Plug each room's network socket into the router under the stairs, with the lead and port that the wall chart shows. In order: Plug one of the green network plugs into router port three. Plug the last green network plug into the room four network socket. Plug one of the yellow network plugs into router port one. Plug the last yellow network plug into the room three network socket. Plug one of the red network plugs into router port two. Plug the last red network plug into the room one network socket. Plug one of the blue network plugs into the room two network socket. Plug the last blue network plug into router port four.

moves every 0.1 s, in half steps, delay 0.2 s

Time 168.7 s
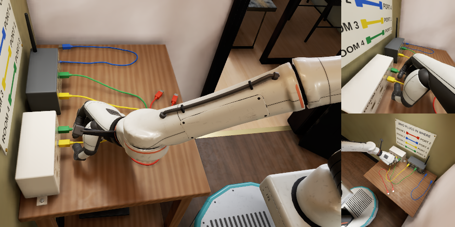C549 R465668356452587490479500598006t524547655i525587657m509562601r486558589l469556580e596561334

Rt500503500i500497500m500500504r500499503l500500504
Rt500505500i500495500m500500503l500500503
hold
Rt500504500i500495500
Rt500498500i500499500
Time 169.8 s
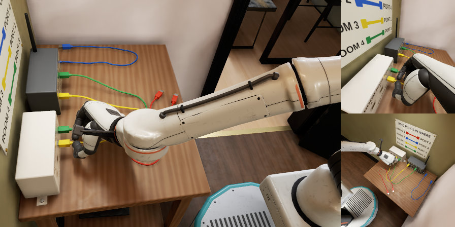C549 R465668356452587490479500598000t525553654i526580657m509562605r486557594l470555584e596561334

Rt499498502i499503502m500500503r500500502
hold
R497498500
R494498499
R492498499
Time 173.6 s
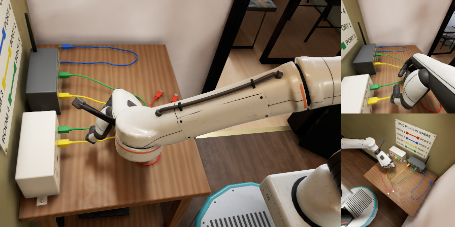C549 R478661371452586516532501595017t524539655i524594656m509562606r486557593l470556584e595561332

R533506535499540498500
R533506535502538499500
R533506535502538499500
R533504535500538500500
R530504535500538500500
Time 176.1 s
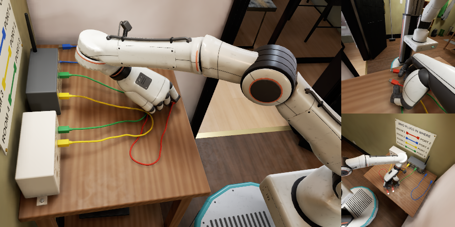C549 R517675414520587545590501457017t524539655i524594656m509562606r486557593l470556584e566594361

hold
R502498499500498500500
R502498499
hold
hold
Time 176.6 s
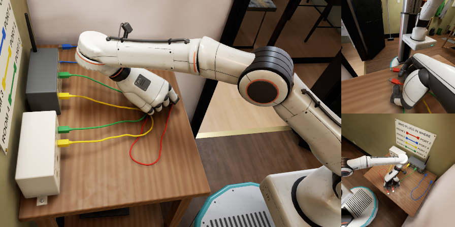C549 R517676415521587545589502455017t524539655i524594656m509562606r486557593l470556584e566595362

hold
hold
hold
R503498498
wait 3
R502506499500502500500t500508500i500495500
R500514500
R501514502i500495500
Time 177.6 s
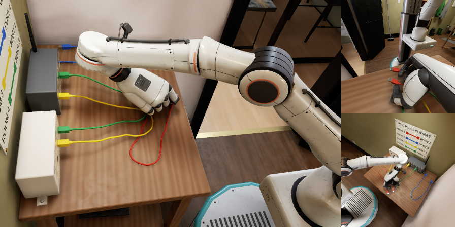C549 R517677414521587545589502455015t524541655i524593657m509562606r486557593l470556584e566596362

R503508500t500502500i501495500
Ri501495500
Ri501495500
Rt500502500i500495500
Rt500504500i500495500
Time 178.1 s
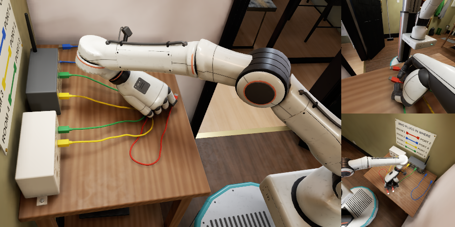C549 R517679415521587545589502455005t524547655i526585657m509561606r486557593l470556584e565597362

Ri500495500
Rt501502498i501497498m500500499
Rt501508495i502491494m500500496r500500497l500500497
Rt502514492i503486491m500499495r500500496l501500496
R502498499t502515493i503486492m500500495r500500496l501501496
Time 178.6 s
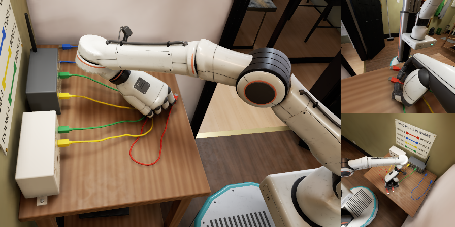C549 R517679414521587545589502455002t525548655i526582657m509561605r486557593l470556584e565597362

Rt502515493i503485492m500500495r500500496l501501496
Rm500500495r500500496l501501496
Rm500500496r500501496
Rt502515494m500500496r500501496l500501497
Rm500500496r499501496l500501497
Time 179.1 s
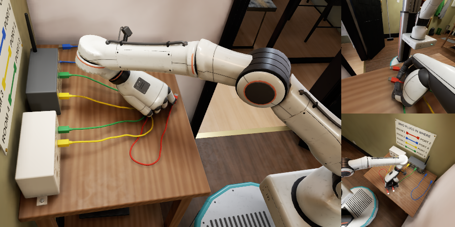C549 R517679414521587545589502455000t525550653i527581656m509561597r486557587l470557578e565597362

Rm500500496r499501496l500501497
hold
R502496499m500501497r500502498l500501498
R500490500500498500500
R497482500500494500500
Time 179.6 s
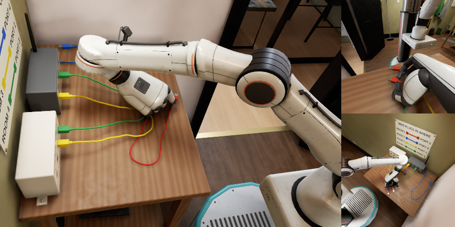C549 R517679414521587545589502455000t525550654i527581656m509562591r486559581l469558574e565597362

R492470496500486500500m500502499r499502498
R489460493500482500500
R485456494500476500500
R479462496502470499500
R472472494502468499500
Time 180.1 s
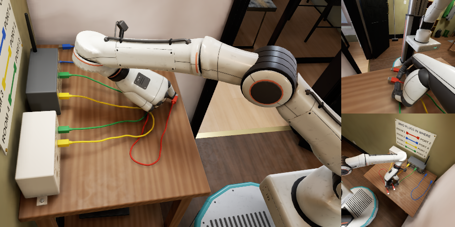C549 R514672414516587547594502465001t525550654i527581656m509564589r485561580l469559572e566593360

R471484492502466499500
R469490494502464499500
R469492494502464499500
R468492495500464500500
R469492494500464500500
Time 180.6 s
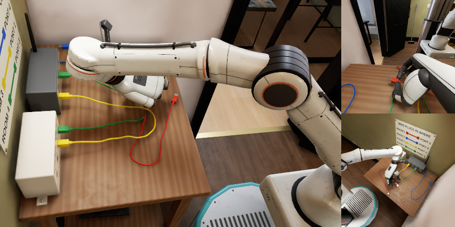C549 R504667413500586550600500500001t525550654i527581656m509564589r485561579l469559572e568587352

R469492494500464500500
R468492495500464500500
R469492496500464500500
R469492496502464499500
R469492496502464499500
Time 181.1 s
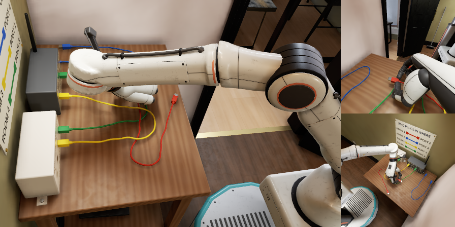C549 R495666412485587547595499530001t525550654i527581656m509564589r485561579l469559572e571582348

R469492496500464500500
R469492496500464500500
R469492496500464500500
R468492498500464500500
R468490498500464500500
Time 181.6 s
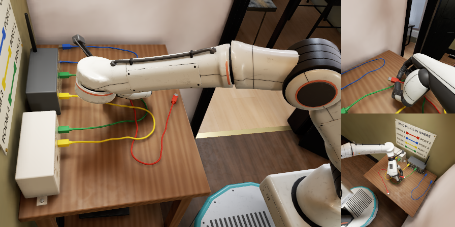C549 R484664410470587539577498563001t525550654i527581656m509564589r485561579l469559572e576576345

R468492498500464500500
R468492498500464500500
R468492498500464500500
R469490499500464500500
R469492499500464500500
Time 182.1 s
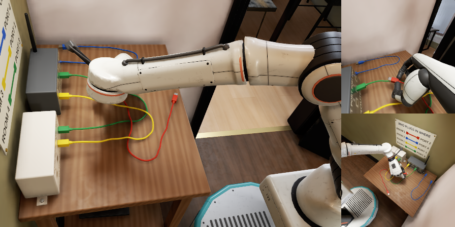C549 R475663409461588528554497584001t525550654i527581656m509564589r485561579l469559572e580572345

R469492499500464500500
R467492500501464502500
R467492500501462502500
R467494500500464500500
R468496502500466500500
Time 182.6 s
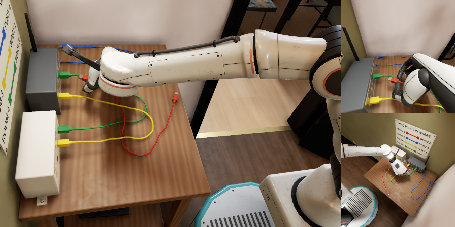C549 R464662408454588512519497598001t525550654i527581656m509564589r485561579l469559572e585569346

R473506501498468501500
R476514501498472501500
R481520502500478500500
R487522500500482500500
R493516501501488502500
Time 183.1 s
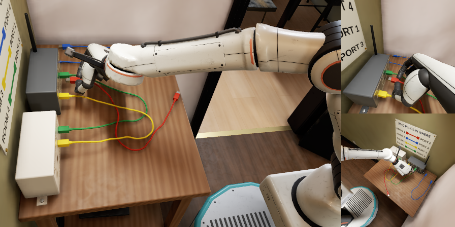C549 R456665407453588498491497600001t525550654i527581656m509564589r485561579l469559572e585570350

R497510502501492502500t503514494
R500504500
Rt502516493i502484492
hold
hold
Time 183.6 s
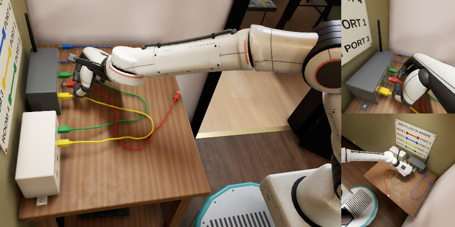C549 R454668407453588495484497599001t525550654i527581656m509564589r485561579l469559572e584570351

hold
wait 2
R500498500498500501500
R497498500494498502500
R497498500491498502500
R497498500491498502500
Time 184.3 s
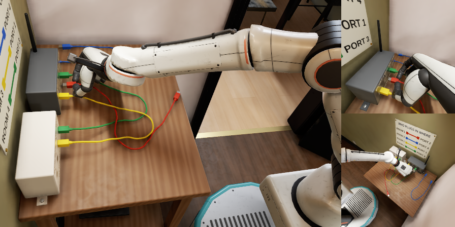C549 R454668407453588494484498599001t524550654i527581657m509564589r485561579l469559572e584570351

R497498500492498503500
R494498499
R490498497
R489498496
R492498496
